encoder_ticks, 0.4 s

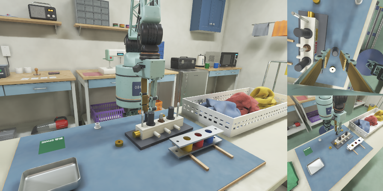R joints 20 42 120 0 19 -115, 647 -224 74, 0 0 -100, -100 -9 0, 40. Torso joints 161. Base. Camera 1240 -587 354, -83 47 -29, 49 87 3
2276,2522,3412,2050,2259,734,40,161,0,0,2048

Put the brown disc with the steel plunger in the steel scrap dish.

2277,2455,3400,2055,2338,729,40,161,0,0,2048
